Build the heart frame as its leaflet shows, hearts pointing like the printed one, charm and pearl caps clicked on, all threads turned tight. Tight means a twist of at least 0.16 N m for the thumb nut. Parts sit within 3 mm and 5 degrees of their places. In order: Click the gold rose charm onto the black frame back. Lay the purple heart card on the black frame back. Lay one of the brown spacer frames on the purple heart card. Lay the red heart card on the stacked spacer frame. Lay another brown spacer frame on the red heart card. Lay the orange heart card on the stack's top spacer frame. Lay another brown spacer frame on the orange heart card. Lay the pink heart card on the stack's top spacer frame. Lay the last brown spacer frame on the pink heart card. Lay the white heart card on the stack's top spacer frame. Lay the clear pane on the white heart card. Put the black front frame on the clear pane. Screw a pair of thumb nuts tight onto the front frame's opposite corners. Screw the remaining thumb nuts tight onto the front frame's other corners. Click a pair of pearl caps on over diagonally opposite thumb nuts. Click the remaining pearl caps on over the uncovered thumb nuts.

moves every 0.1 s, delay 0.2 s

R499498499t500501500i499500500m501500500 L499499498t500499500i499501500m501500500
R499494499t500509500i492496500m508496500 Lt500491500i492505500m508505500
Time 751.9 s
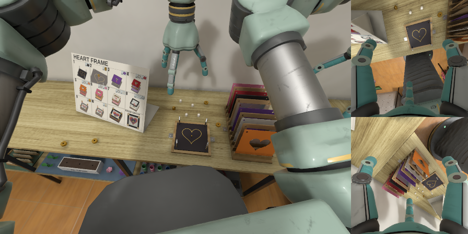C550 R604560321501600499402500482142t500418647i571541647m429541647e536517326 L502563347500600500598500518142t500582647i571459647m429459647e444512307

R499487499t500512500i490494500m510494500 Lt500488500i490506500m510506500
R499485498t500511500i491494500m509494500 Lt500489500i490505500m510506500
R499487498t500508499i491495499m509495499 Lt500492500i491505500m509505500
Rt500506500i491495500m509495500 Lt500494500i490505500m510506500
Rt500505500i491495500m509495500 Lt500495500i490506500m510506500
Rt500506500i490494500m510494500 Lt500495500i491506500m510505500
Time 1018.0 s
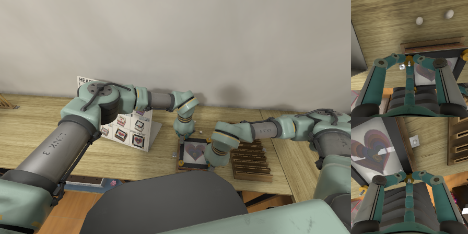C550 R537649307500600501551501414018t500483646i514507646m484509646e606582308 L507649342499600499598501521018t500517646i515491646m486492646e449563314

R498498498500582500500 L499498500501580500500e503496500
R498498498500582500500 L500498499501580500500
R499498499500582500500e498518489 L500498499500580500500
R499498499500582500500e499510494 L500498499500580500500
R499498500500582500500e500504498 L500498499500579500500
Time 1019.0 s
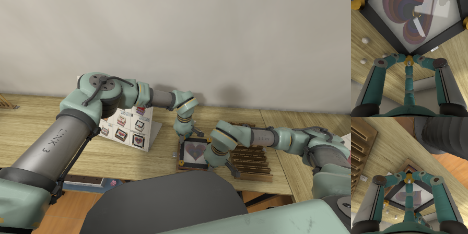C550 R537649307501600500400501505018t500483646i513508646m483509646e606595300 L507649343500600501469501405018t500517646i516491646m486491646e451557315

L500498497500515500500
hold
hold
hold
R500498500501500500500t500508496i490497495m509493495 Lt500494497i489507494m511503495
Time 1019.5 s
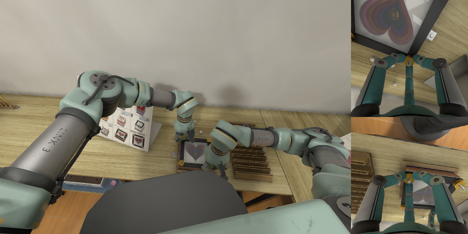C550 R537649307501600499410501545018t500483646i513507646m483509646e605595300 L507649343500600501435501424018t500517646i516491646m486491646e451556314

R500497500t500503499i497499499m503498499 L500497498t500498499i496502498m504501498
R500497500501499500500t500499500i501500500m499500500 L500497498499499500500t500501500i501500500m499500500
R499496500500494500500t500498500i501501500m498501500 L500497498499494500500t500502500i502499500m499499500
R499497500500475500500t500497500i502502500m497501500 L500497498500476500500t500503500i503499500m498498500
R499497499500453500500t500496500i503502500m496502500 L499498498500455500500t500504500i504498500m497498500
R499498498500435500500t500495500i506504500m497502500 L499498499500437500500t500505500i504498500m495497499
R499499498500425500500i505503500 L498499499500427500500
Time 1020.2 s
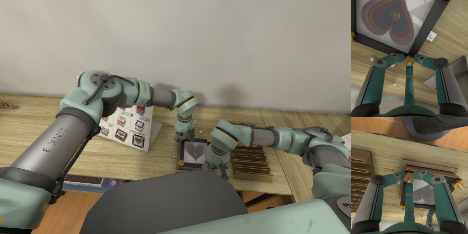C550 R537648308500600500408500539023t500480647i516509647m482510646e606594301 L508648343500600500439500421024t500520646i518490647m483490647e452556315

R499499498500421499500e502472517 L499498499500423500500
R500499498500420499500 L499499499501422500500
R500498499500419500500 L499498499500421500500
R500498499500419500500 L499499499500421500500
R499498499500419500500 L499499499500421500500
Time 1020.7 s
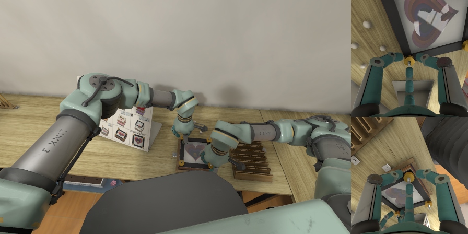C550 R536649307500600500414501449033t500475647i522512647m479512646e606586306 L508648342500600500524500403034t500525646i521488647m479487646e451558314

R499499498500419500500 L499499498500421500500
R499499499500419500500e495474514 L499498499501421500500
R499499499500418500500 L499498499501421500500
R499498499500418500500 L499498499500421500500e496514498
R500498499501419500500 L499499498500421500500
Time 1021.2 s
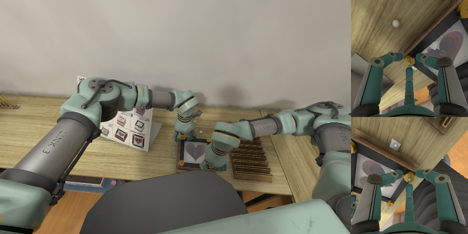C550 R537649307500600500503500400033t500475647i522512647m479512646e605576311 L508648342500600500596500472034t500525646i522488647m478487646e450561314

R500498499501419500500 L499499498500421500500
R500499498501419500500e490472513 L499499498500421500500
R499499498500419499500 L499499499500421500500
R499499499500419499500 L499498499500421500500
R500498499500419499500 L499499499500421500500
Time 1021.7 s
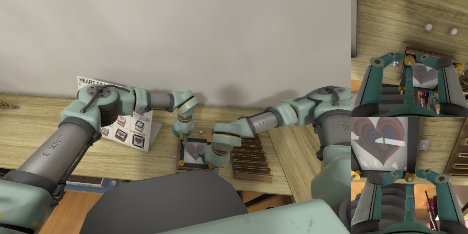C550 R537649307499600501589501455033t500475647i522512647m479512646e602566316 L508649342500600499573501568034t500525646i522488647m478487646e448565314

R500498499500419500500 L499498499500421500500
R500498499500418500500e481468513 L500499498500421500500
R499498499500419500500 L499499498500421500500e499518496
R499499499500420500500 L499498498500422500500
R500499499500421499500e480477510 L499499499500423500500
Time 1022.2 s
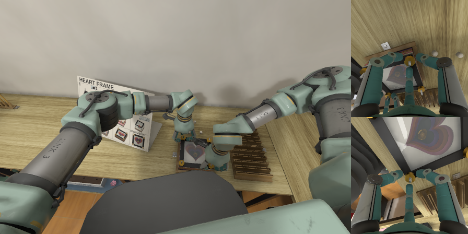C550 R537648307499600500582501557033t500475647i522512647m479512646e596555321 L508648342500600499478501598034t500525646i522488647m478487646e446570313

R500499499500422499500e485484507 L499498499500424500500
R500498499500422499500e493493503 L500499499500425500500
R500498499500422500500e497496501 L500499499500425500500
R500499498500422500500e500500500 L499499498500425500500
R499499498500423500500e497499501 L499498498500425500500
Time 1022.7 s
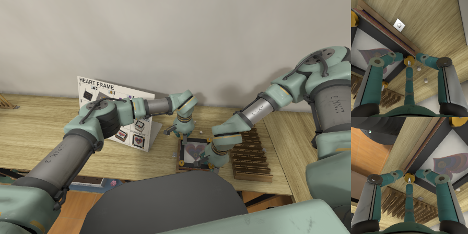C550 R537649307500600500492500600033t500475647i522512647m479512646e589547325 L508649342501600500406501533034t500525646i522488647m478487646e445577311

R499499498500423500500 L499498499500425500500
R499499498500437500500 L499499499500439500500
R499498499500458500500 L499499499500460500500
hold
hold
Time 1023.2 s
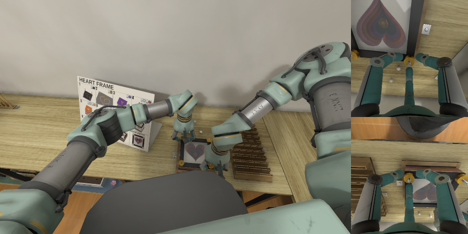C550 R537648307500600500412500547033t500475647i522512647m479512646e587544326 L508648343501600500419501441034t500525646i522488647m478487646e445583309

hold
hold
Rt500501500i499500500 Li499500500
R499500499t500505500i495498500m504498500e503505499 Lt500496501i495502500m503502501
Re507507498 L499499499
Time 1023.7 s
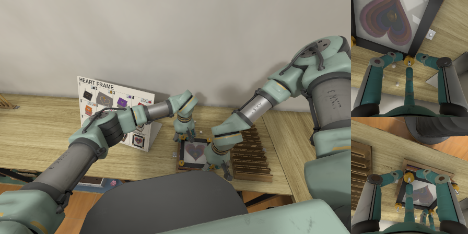C550 R537648307500600499405500530033t500475647i522512647m479512646e585542327 L508648342500600500431500428034t500525646i522488647m478487646e446585308

Rt500505500i495497500 L499500499t500495500i495503500m504502500
R499500499t500505500i495497500m504498500e507510497 Lt500494500i495503500m505503500
R499500498501501500500t500501500i495497500m504498500 L500500498500501500500t500494500i495503500m505503500
R499500498500506500500t500499500i495497500m501499500 L499499499500505500500t500495500i500501500m504503500
R499500499500525500500t500503499i497498499m503499499e508509497 L499500499500524500500t500497498i497502498m503502498
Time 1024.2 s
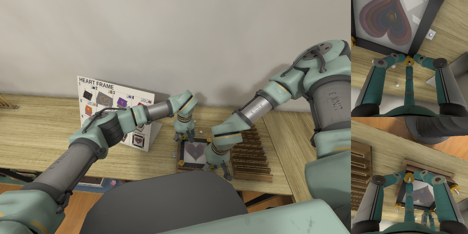C550 R537648307500600499405500530022t500481647i515509647m483510647e587544326 L508649342500600500431500428022t500518647i516490647m483490647e446585308

R500500499500547500500t500509497i493496496m508496496 L499500499500545500500t500493496i491506495m508505495
R500500499500565500500t500513495i489494493m512493494 L500500499500563500500t500490495i486509493m512507493
R500500499500575500500t500509496i491497495m509493495 L499499499500572500500t500492496i489508494m511505495
R500499499500579500500m509492495 L499498499500576500500i490508495
R500499499500580500500i489497494m510491494 L499498499500578500500t500491496i489508494m512504495
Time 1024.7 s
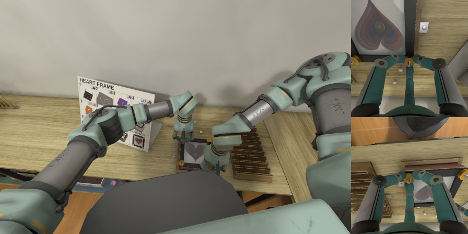C550 R537649307500600499429500570018t500483646i514507646m484511646e591550324 L508650342500600500406500466019t500517647i514490647m484492646e446583309

R500499499500581500500t500509496i487496494m511490494 L499499499500579500500t500490496i488509493m513505494
R500499499500581500500t500510496i486495493m512489493 L499499498500579500500t500489495i487510492m515506493e502487504
R500499498500582500500 L499498498500579500500
R500499498500582500500i486495493 L499499498500579500500
R500499498500582500500m512488493 L499498498500579500500
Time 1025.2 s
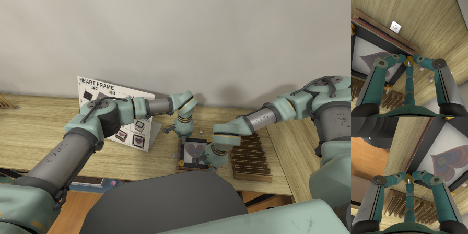C550 R536649308500600500526500597018t500483646i514507646m484511646e599562319 L508649342500600500422500563019t500517646i514490646m484491646e446575311

R500499497500581500500 L499498498500579500500
R500499497500581500500i485496493 L499498498500579500500
R500499497500581500500e507524487 L499499499500579500500
R500499498500581500500 L499498499500579499500
R499499497500581500500 L499499499500579499500
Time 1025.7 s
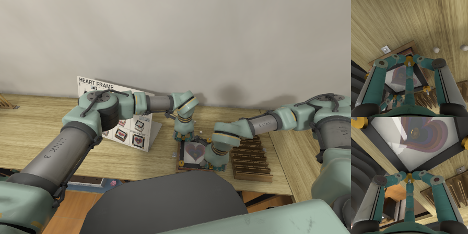C550 R537649308499600500597501523018t500483646i514507646m484510646e604572313 L508649342500600500514500599019t500517646i514491646m484491646e447569313

R499499497500581500500 L499498499500579500500i487511493
R499499497500582500500 L499499499500579500500
R498499498500582500500 L499498499500579500500
R498499498500581500500 L498499499500579500500
R498499498500581500500t500510495i485497493m512488492 L498499499500579500500
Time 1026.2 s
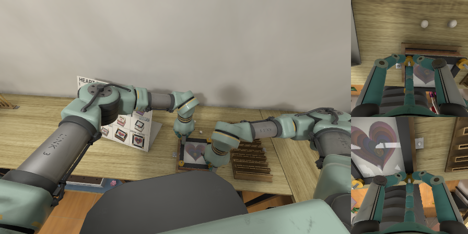C550 R537649308500600500566500425018t500483647i514507646m484510646e606581308 L508649342499600500593501538019t500517646i514491647m484491646e448564314

R498499498500581500500 L498499499500579500500
R497499499501581500500 L499499499500579500500i487511492m515505493
R497499499501581500500e497522488 L499499499500579500500
R498499499501581500500e498514492 L499498499500579500500
R498499500500582501500e499507495 L499499499500579500500
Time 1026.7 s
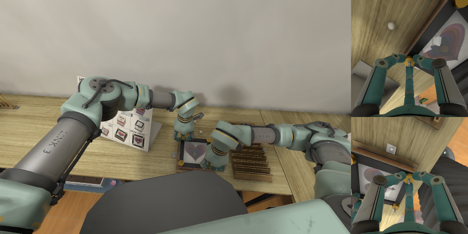C550 R537649307501600500466500406018t500483646i513508646m483509646e606591303 L507649342499600500580501440019t500517646i515491647m485491646e450560314

R498499500500582501500e500503498 L499499499500579500500
R498499500500582500500e500501500 L499499499500579500500
R499499501500581500500e499501500 L500499499500579500500
R499498501500577500500e499500500 L500499499500575500500
R499499501501557500500 L500499499500556500500
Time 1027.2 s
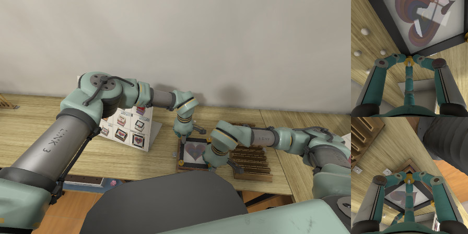C550 R537649307500600500401500485018t500484646i513509646m483509646e606595301 L507649343500600501488501401019t500517646i515492647m485490646e451557315

R499498500501535500500
hold
L499498498500505500500
hold
R500499500500500500500
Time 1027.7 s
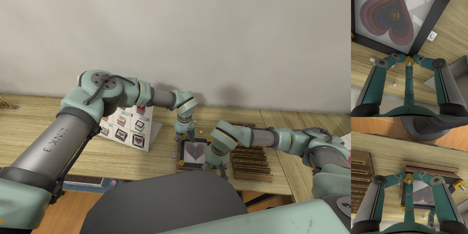C550 R537649307500600500410500545018t500483646i513508646m483509646e606595300 L508649343500600501435501424019t500517646i515492647m485490646e452556315

Li486510492m513507493
hold
Rt500507497i490497496m510492495 Lt500492496i489507494m510505495
R500498500t500502499i497499499m504497499 Lt500497499i496503499m504501499
R500497500t500499500i501500500m499500500 L499497499t500501500i501500500m500499500
R499497500500499500500t500498500i502501500m498501500 L499497499500499500500t500502500i502499500m499499500
R499497499500494500500t500497500i502502500m497501500 L499497499500495500500t500503500i503499500m498498500
R499497499500475500500t500496500i503502500m496502500 L499497499500476500500t500504500i503498500m497498500
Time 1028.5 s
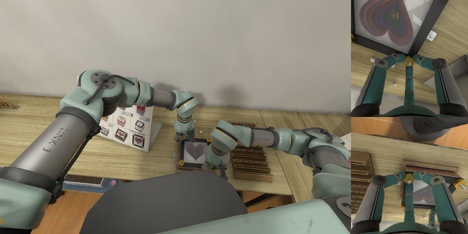C550 R537649307500600500411500545020t500482646i514509647m483510647e606595300 L508649343500600501435501424021t500518647i516491647m484490647e452556315

R499498499500453500500t500494500i506503500 L499498499500455500500t500506500i505497500m495497500
R499498499500435500500t500496500m498501500 L499498499500438500500m496499500
R499499499501426500500 L499499499500428500500
R499499498501422500500e500473516 L499499499500424500500e497511499
R499499498500420499500 L499499499500423500500i500500499
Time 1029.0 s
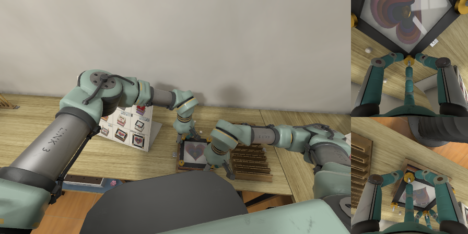C550 R537649308500600500400500510032t500476647i520512647m478512647e606592302 L507649343500600500465500406033t500524647i521488647m479487647e452556315

R499498498500419499500 L499499499500422500500
R500498499500419499500 L499498499500422500500
R500498499500419500500 L499498499501422500500
R500499499500420500500 L499499498500422500500
R499499499500420500500e496475513 L499499499501422500500
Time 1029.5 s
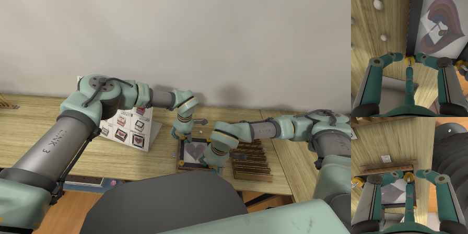C550 R537649307501600501442501419033t500475647i522513647m478512647e605582308 L507649343500600500560500420034t500525647i522487646m478488647e450559314

R499499498500420500500 L499499499500421500500
R499498499500419500500 L499498499500421500500
R500498499500419500500e492472513 L500498498500422500500
R500498499500419500500 L499498498500422500500
R500498499500420500500 L500499499501422500500
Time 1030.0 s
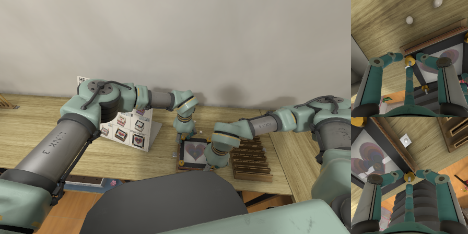C550 R537649307500600501542501409033t500475647i522513647m478512647e604573313 L507649343500600500599500511034t500525647i522487646m478488647e449562314

R500499498500420500500 L499499499500422500500e496516497
R499499499500419500500 L499499499500422500500
R499499499501419500500e483471514 L499499499500421500500
R499498499501419500500 L499499498500421500500
R499498499500420500500 L499499498500422500500
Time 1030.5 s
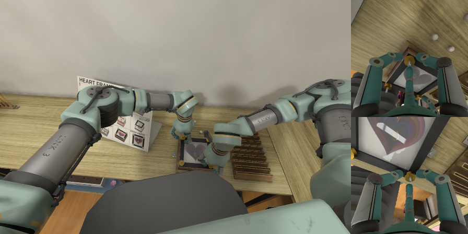C550 R537649307499600500600501493033t500475647i522513647m478512647e600563318 L508649343500600499542500591034t500525647i522487646m478488647e447567313

R500498498500420499500e477467515 L499498498500422500500
R500498499500421499500 L499498499500423500500
R500498499500422499500e480477510 L499499499500424500500
R500499499500422500500e488487505 L499499499500425501500
R500499499500423500500e499496501 L499499499500425500500
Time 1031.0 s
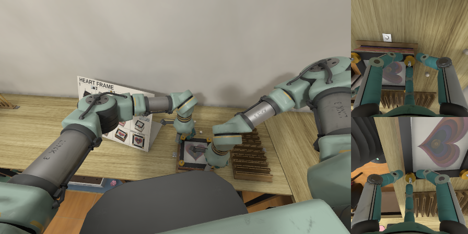C550 R537649307500600500554500584033t500475647i522513647m478512647e593551324 L508649342501600499444501583034t500525647i522487646m478488647e446572312

R500499499500423500500e498500500 L500498499500425500500
R500498499500423500500e500499500 L499498499500425500500
R499499498500423500500e495497502 L499499498500426500500
R499499498500423500500 L499499498500426500500
R499499499500437500500e485488505 L499499499500439500500
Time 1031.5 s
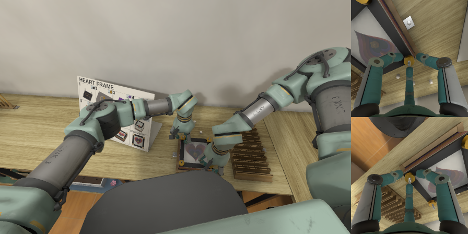C550 R537649307500600500457500590033t500475647i522513647m478512647e590547325 L508648343501600500400501499034t500525647i522487646m478488647e445578311

R499499499501459500500 L499499499500460500500
hold
hold
hold
R499499498500499499500
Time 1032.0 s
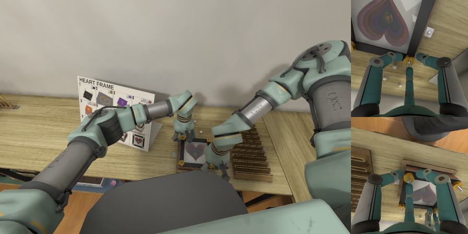C550 R537649307500600500407500537033t500475647i522513647m478512647e587544326 L507649343500600500426500433034t500525647i522487646m478488647e446583309

hold
R499499499
hold
Rt500501500i499499500m501500500 Lt500499500m501501500
Rt500505500i495497500m505498500 Lt500495500i496502500m505503500
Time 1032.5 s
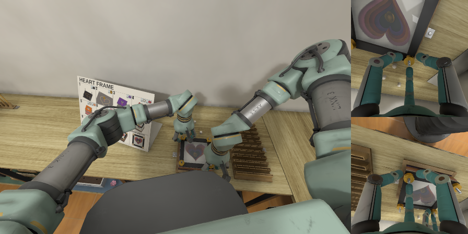C550 R537649307501600500406501535033t500475647i522513647m478512647e586544327 L507649343500600500427500432034t500525647i522487646m478488647e445583309

Re506505498 L500499498
Rt500505500i495497500m505497500 Lt500495500i496502500m505503500
R499500498t500505500i495497500m505497500 L500500498t500495500i496502500m505503500
R499500498500501500500t500505500i495497500m501500500e506507498 L499500499t500495500i496502500m505503500
R499500498500502500500t500499500i495497500 L499500499500502500500t500497500i496502500m501500499
